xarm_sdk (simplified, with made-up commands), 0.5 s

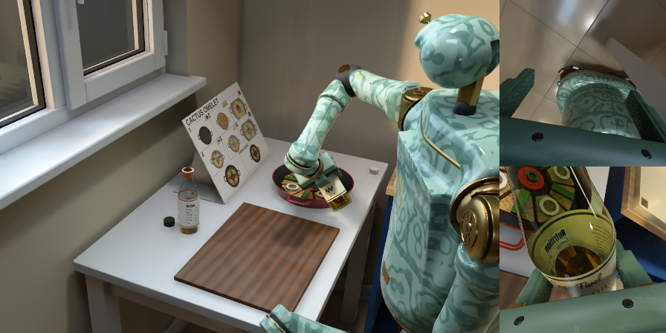R 232 -451 910, -46 -62 -64, -79 -4 61, 63. L 377 165 710, 0 0 -100, 0 -100 0, 110. Base. Camera 442 931 1662, 1 -89 -46, -100 -4 4
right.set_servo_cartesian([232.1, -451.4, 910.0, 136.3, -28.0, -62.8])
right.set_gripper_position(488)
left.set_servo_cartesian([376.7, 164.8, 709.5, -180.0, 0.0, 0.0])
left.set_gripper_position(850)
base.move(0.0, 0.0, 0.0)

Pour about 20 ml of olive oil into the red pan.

right.set_servo_cartesian([200.6, -474.2, 878.8, 127.9, -8.9, -64.8])
right.set_gripper_position(409)
left.set_servo_cartesian([377.0, 165.0, 709.4, -180.0, 0.0, 0.0])
base.move(0.1, 0.1, 0.0)
